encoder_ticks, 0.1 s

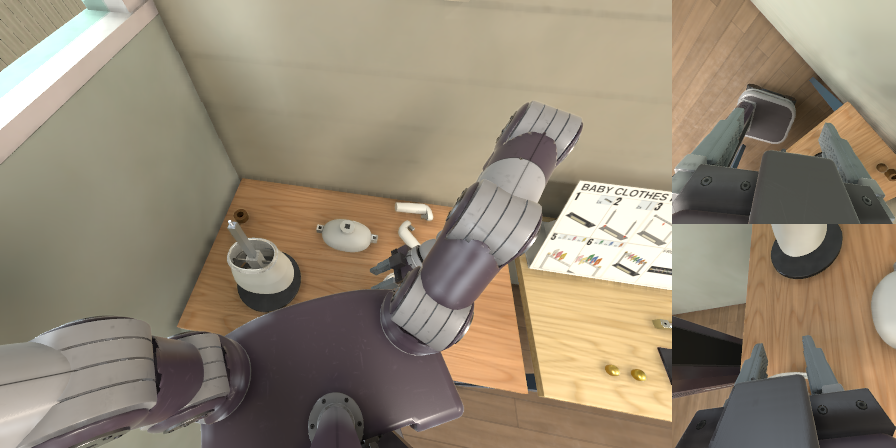R joints 51 41 27 133 -113 -32 -13, 199 -188 193, 6 69 -72, 94 -27 -19, 45. L joints 98 2 22 130 -1 24 1, 22 446 309, -1 4 -100, 99 14 -1, 94. Torso joints 749. Base. Camera 5 -18 908, 48 -13 -87, -27 -96 0
2624,2517,2355,3563,764,1687,1900,45,3166,2074,2298,3527,2040,2317,2055,94,749,0,0,2048

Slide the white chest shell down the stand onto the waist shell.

2789,2579,2340,3519,654,1731,1873,45,3166,2074,2298,3528,2039,2315,2056,94,749,0,0,2048
